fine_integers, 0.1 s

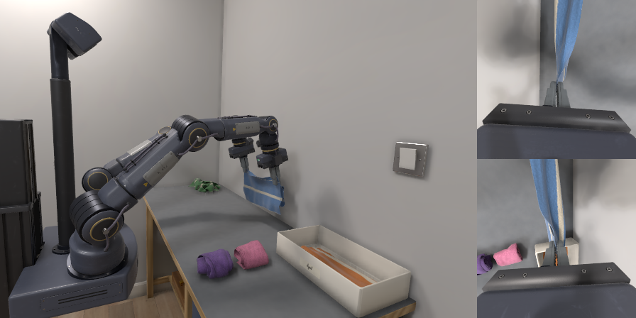R 681 -129 999, 28 0 -96, 96 0 28, 3. L 680 124 999, 28 0 -96, -96 -1 -28, 3. Base. Camera 83 -990 1231, 44 89 -14, 90 -44 4
68107,-12889,99855,20713,20732,2929,342,68011,12403,99919,-20771,20659,-2987,257,0,0,0

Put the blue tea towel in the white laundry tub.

68117,-12917,99858,20721,20732,2957,513,68029,12391,99914,-20753,20642,-2969,10,-11,-4059,-1
